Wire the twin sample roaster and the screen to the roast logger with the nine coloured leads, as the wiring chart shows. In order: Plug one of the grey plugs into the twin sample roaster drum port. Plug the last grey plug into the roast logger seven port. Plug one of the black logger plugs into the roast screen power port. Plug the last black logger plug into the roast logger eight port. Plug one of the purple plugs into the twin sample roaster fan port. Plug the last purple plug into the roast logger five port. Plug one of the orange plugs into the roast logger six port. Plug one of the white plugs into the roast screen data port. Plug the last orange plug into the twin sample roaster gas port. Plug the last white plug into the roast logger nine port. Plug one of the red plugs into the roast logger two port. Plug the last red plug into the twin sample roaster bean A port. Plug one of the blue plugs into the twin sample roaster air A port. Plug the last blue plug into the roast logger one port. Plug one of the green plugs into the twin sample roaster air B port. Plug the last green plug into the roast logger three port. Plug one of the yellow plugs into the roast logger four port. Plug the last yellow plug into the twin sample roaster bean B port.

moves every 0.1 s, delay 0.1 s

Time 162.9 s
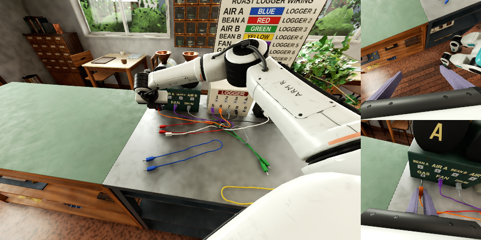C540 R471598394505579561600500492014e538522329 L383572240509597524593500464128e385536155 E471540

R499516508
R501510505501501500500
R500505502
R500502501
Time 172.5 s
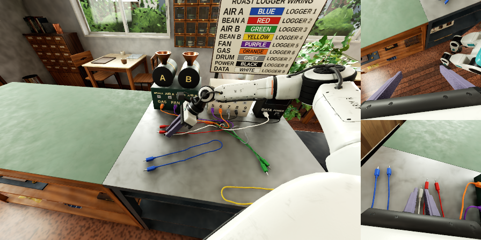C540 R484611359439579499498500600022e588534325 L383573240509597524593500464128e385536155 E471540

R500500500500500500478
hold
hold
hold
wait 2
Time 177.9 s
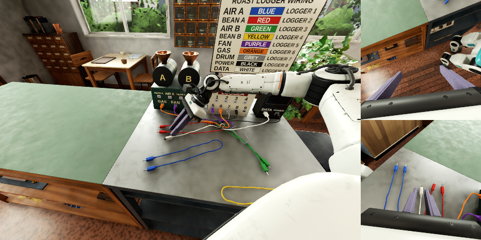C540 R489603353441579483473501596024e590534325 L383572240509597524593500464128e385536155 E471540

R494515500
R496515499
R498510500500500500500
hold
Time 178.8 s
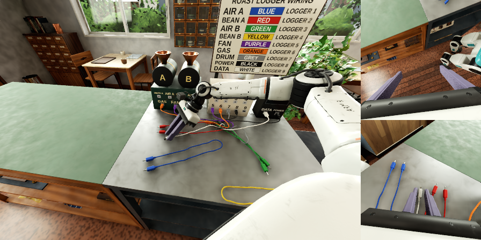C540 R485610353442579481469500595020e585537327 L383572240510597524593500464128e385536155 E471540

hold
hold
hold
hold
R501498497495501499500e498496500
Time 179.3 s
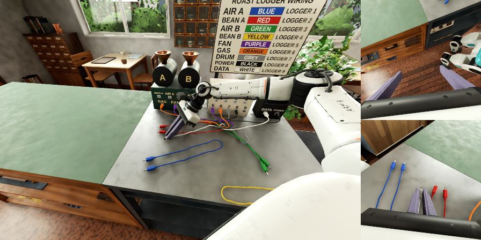C540 R485610353442579481469500595011e585537327 L383572240510597524593500464128e385536155 E471540

R501495493490502497500
R501494492486503496500
R502496490484503495500
R502498489483503496500
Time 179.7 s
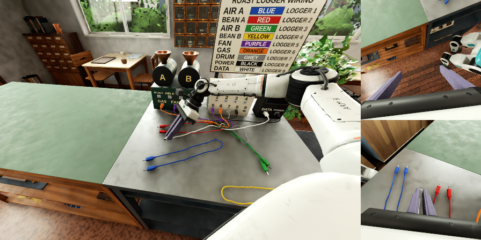C540 R486608350445578470473517595011e583536328 L383572240510597524593500464128e384536155 E471540

R501498489483504496500
R501499489483504496500
R501500490483504496500
R502501489482503496500
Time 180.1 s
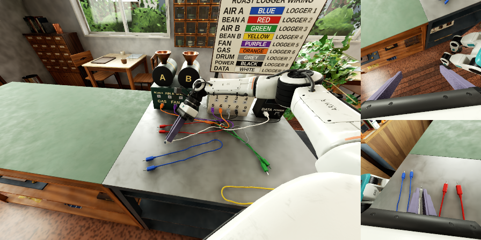C540 R486608345447571453480543588011e578538330 L383572240509597524593500464128e384536155 E471540

R502501489483503497500
R501504492486503497500
R501505494490502498510
R500504496495501499506
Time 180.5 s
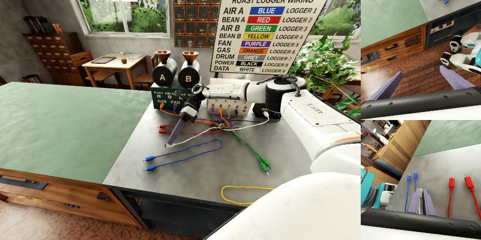C540 R487609341448561440486564576011e572543331 L383572240509597524593500464128e384536155 E471540

hold
R500500500
hold
R500500502503500501500
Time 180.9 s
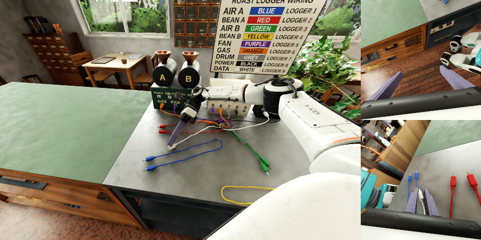C540 R487609340448559438487566574017e572544331 L383572240509597524593500464128e384536155 E471540

R500499502506500501503
R499499503509500501500
R499500505512500502500e513489497
R500500505512500502500e514487496
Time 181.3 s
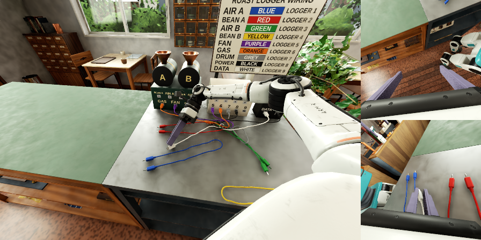C540 R487609341447565445486557581017e574542331 L383572240510597524593500464128e384536155 E471540

R500501505512500502500
R499501504510500502500
R499500503508500502511
R500494502508500501500
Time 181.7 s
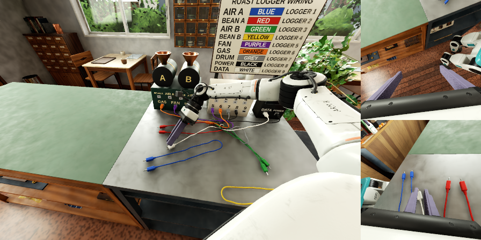C540 R487610343445571457484542589029e580539329 L383573240510597524593500464128e385536155 E471540

R502487501510500501500
R508483500512500502500
R515483500515500503500
R522485500516500503500
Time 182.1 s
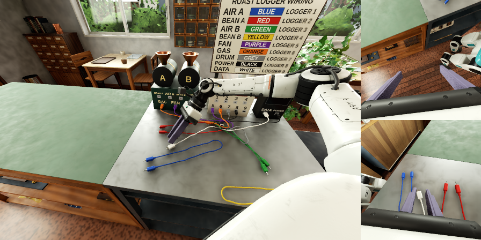C540 R489604344443576469484526595031e587535326 L383573240510597524593500464128e385536155 E471540

R525488499515500503500
R522491499512500502500
R517494500509500501500
R510497500505500501500
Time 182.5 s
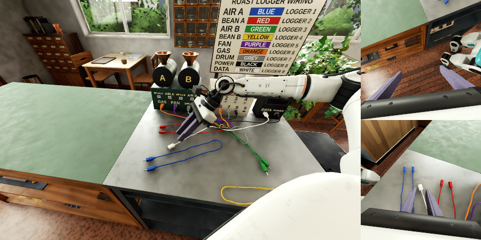C540 R499599344440579487483504599031e603533317 L383573240510597524593500464128e385536155 E471540

R505499500502499500500
R502499500501499500500
hold
R501500500
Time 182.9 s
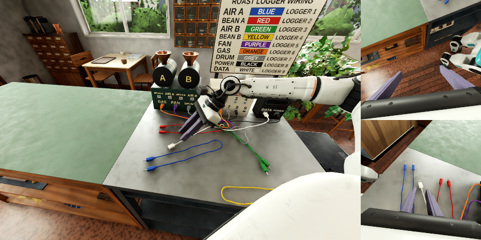C540 R501599343439579489483500598031e606533314 L383573240510597524593500464128e385536155 E471540

hold
hold
hold
R494503499500495500497
R489506498500488500500
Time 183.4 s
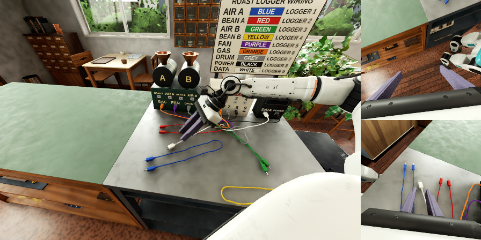C540 R501599343439579489483500598031e606533314 L383573240510597524593500464128e385536155 E471540

R486508498500484500500
R485508499500483500500
R486511499500484500500
R486513498500486500500e474502515
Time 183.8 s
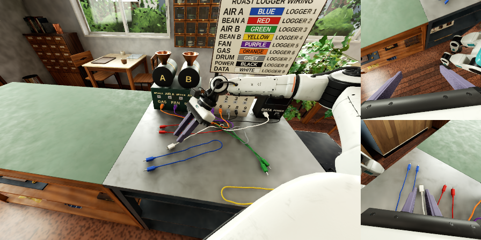C540 R496602343443579476461500592028e597534321 L383573240509597524593500464128e385536155 E471540

R489515498500490500500e479502511
R493516498501494500500
R496516498
R497515498
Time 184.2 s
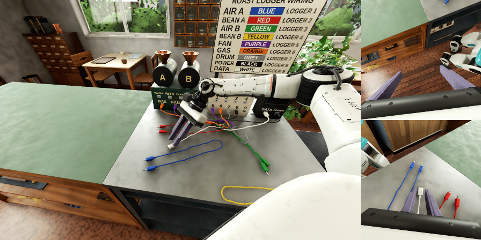C540 R491608342448579467447500585028e588535326 L383572240509597524593500464128e385536155 E471540

R499510499
hold
hold
R500500500500500500472
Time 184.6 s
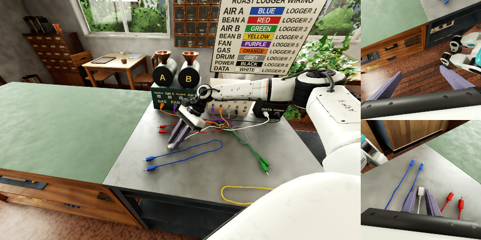C540 R490612341448579467446500584028e587537326 L383572240509597524593500464128e384536155 E471540

hold
hold
hold
hold
hold
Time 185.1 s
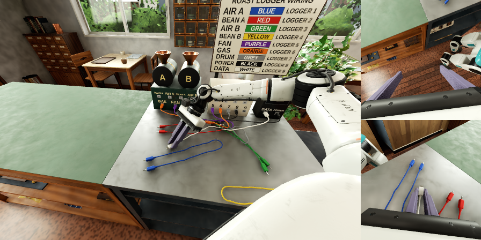C540 R490612341448579467446500584017e587537326 L383572240510597524593500464128e384536155 E471540

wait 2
R503486502500502500500
R507472504500505500500
R512466505500510500500
R515466506499515500500
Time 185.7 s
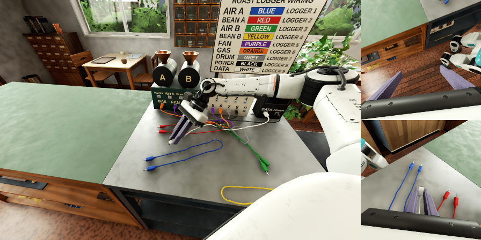C540 R492604343446579471452500587017e590534325 L383572240510597524593500464128e385536155 E471540

R517471507499518500500
R519477507500518500500
R522483507500518500500
R525487508499518500500
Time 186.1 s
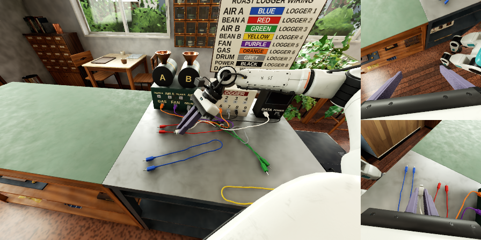C540 R500592346440579486477499597017e603531317 L383572240510597524593500464128e385536155 E471540

R527491509500518500500
R529493509500518500500
R530495508500518500500
R530496508500518500500
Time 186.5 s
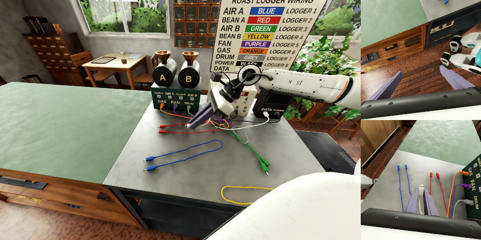C540 R513588349438579504506500600017e615534305 L383572240510597524593500464128e385536155 E471540

R530497509500518500500
R531498510500518499500
R532499509499518499500
R532499509499518500500e511512476
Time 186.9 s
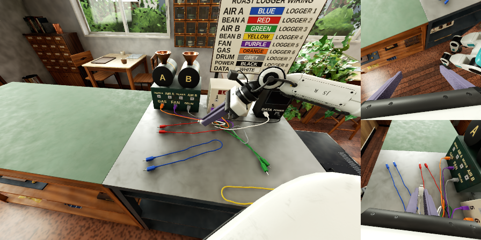C540 R527587353442579521533500594017e623539293 L383572240510597524593500464128e385536155 E471540

R532499509500518500500e510514476
R532500509500518500500e507513479
R532500509500518499500
R533501510500518499500
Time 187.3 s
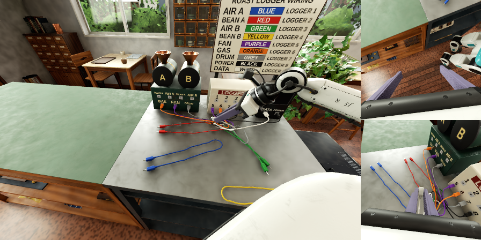C540 R541587358450579536558500581017e627545283 L383572240510597524593500464128e384536155 E471540

R532501510500518500500
R532501510500518500500
R532501511500518499500e503506487
R531502511500518499500e501506491
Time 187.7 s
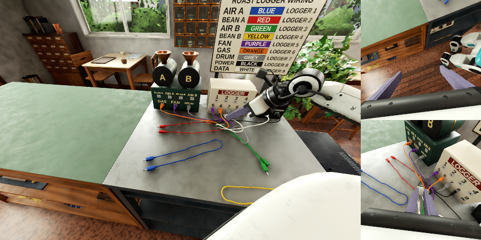C540 R556587362462579548578500562017e630548275 L383572240510597524593500464128e384536155 E471540

R530503511500518500500e501504492
R531503511500518500500e500502495
R530503512500519500500
R528504514500519499500
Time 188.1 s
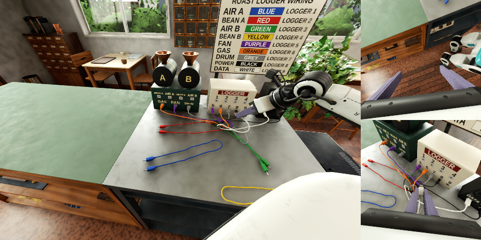C540 R569588367476579557593501538017e630550271 L383572240510597524593500464128e385536155 E471540

R527506515500518499500
R525509516500518500500
R523512519501518500500
R519515521501518499500
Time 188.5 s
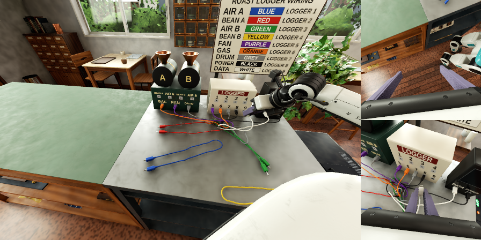C540 R581592374493579561599501510017e630548273 L383572240509597524593500464128e385536155 E471540

R516518521500516499500e494495522
R513519520500513500500
R509518515500508500500
R504516509500504500500
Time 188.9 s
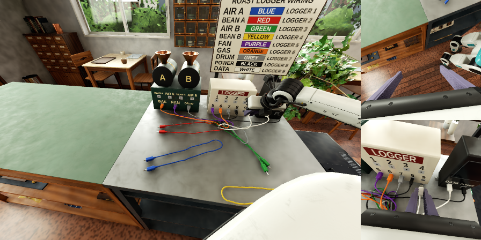C540 R588600383507579561599500488017e628545281 L383572240509597524593500464128e385536155 E471540

R501511505
R500505502
R500502500
R500501500
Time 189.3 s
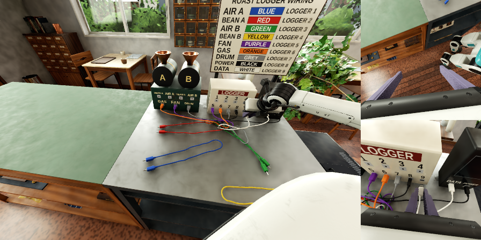C540 R588604385509579561599500486017e627544284 L383572240509597524593500464128e385536155 E471540

hold
hold
hold
R501499506
R502498511
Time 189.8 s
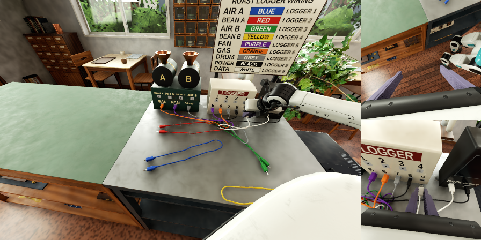C540 R588604386509579561599500486017e627544284 L383572240510597524593500464128e385536155 E471540

R502499510
R501500507
R501500506
R501500506
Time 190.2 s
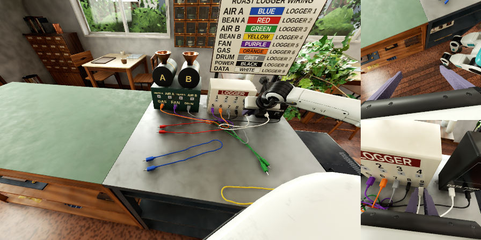C540 R589604390509579561599500486017e626543287 L383572240510597524593500464128e385536155 E471540

R501500507
R501499507
R501499506
hold
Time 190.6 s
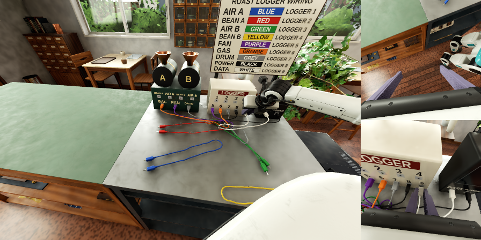C540 R589604392509580560599500486017e625542289 L383572240510597524593500464128e385536155 E471540

hold
R501501508504500499500
R501501511505500499500
R502501513
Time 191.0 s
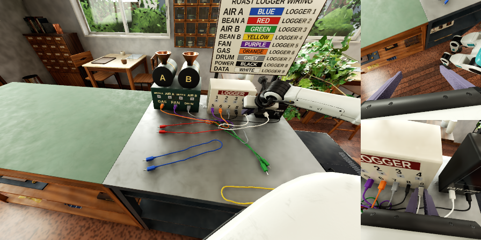C540 R589604392509578562599499486017e625542290 L383572240510597524593500464128e385536155 E471540

R502501511502500500500
R502501512
hold
hold
R501500505501500500500
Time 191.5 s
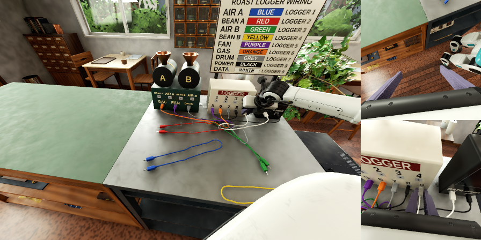C540 R589604393509579561599500486017e625542291 L383572240510596524593500464128e385536155 E471540

R500499499500500500500
R500499498500500500500
hold
hold
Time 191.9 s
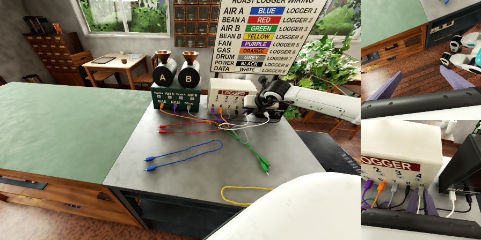C540 R589604392509579561599500486017e625542289 L383572240509597524593500464128e384536155 E471540

R500499498
R500499498500500500511 L500500500
hold
hold
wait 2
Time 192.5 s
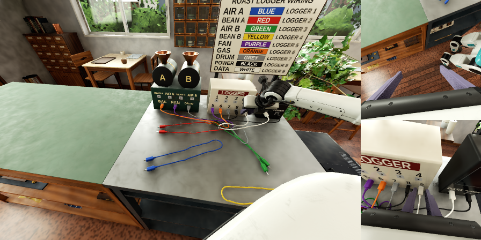C540 R589604392509579561599500486028e625542289 L383572240510597524593500464128e384536155 E471540

hold
hold
R497489491499499500500
R494477482499497500500
R486472475500491500500
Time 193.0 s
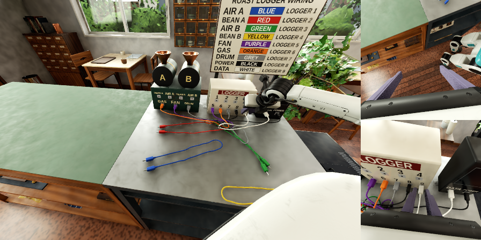C540 R588600389508579561599500487028e626542288 L383572240510597524593500464128e384536155 E471540

R477473472499485500500e506512481
R471479476498483500500
R466487483498482500497
R462493487498481500500
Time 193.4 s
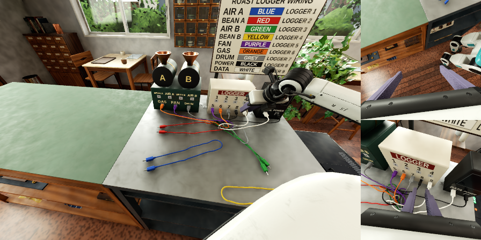C540 R578590379495580560600499509028e628546280 L383572240510597524593500464128e384536155 E471540

R460495489498481500500
R459496491499481500500
R459497492499481500500
R458498493498482500500
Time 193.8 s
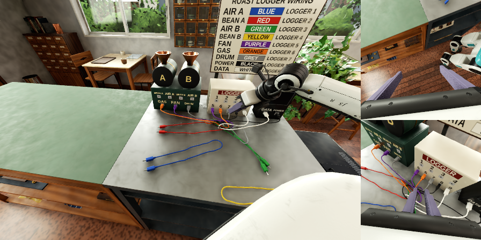C540 R560587374479581555593499537025e627544284 L383572240509597524593500464128e385536155 E471540

R458499494498482500500
R458499494499481500500
R457499494499482500500
R457500494499482500500
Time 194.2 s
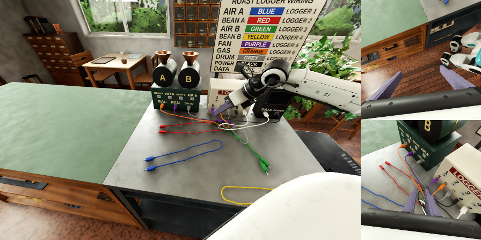C540 R541587371465583545579500562025e623540292 L383572240509597524593500464128e384536155 E471540

R457501494499481499500
R457501495499481499500
R458501495499482500500e479486524
R458502494500482500500
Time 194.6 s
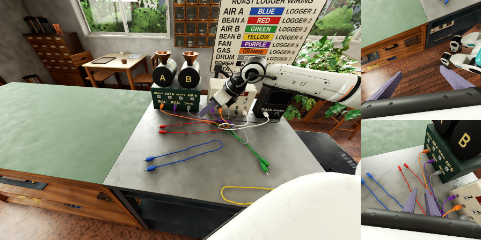C540 R522588368456584531558500582025e616535304 L383572240509597524593500464128e385536155 E471540

R459502495500482499500
R460505494499482499500
R461507494500482499500
R463512494500482499500
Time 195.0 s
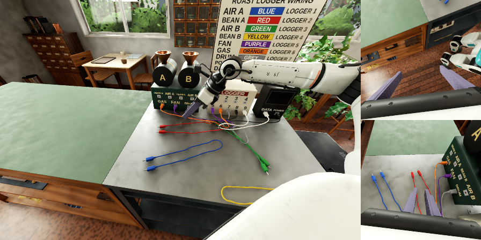C540 R504589366450585517533500594025e604529315 L383572240509597524593500464128e385536155 E471540

R466517494500482499500
R474519495500485500500e475502515
R483518496500489500500e482502510
R491511498500494500500
